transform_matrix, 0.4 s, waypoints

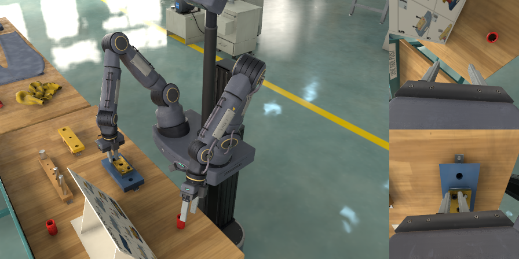R 385 -178 70, 0 0 -100, -100 0 0, 18. L 398 363 181, 38 18 -91, -84 -33 -42, 70. Base. Camera 911 948 1087, -55 -60 -58, -75 66 2
right matrix: -0.002 -1.000 0.002 0.385 -1.000 0.002 -0.001 -0.178 0.001 -0.002 -1.000 0.070; gripper: 0.018
left matrix: 0.376 -0.844 0.382 0.398 -0.926 -0.331 0.180 0.363 -0.026 -0.421 -0.907 0.181; gripper: 0.070
base: 0.000 0.000 0.000

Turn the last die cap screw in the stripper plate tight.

right matrix: 0.299 -0.954 0.001 0.385 -0.954 -0.299 0.000 -0.178 0.001 -0.001 -1.000 0.069; gripper: 0.000
left matrix: 0.382 -0.843 0.379 0.398 -0.924 -0.336 0.182 0.363 -0.026 -0.420 -0.907 0.181
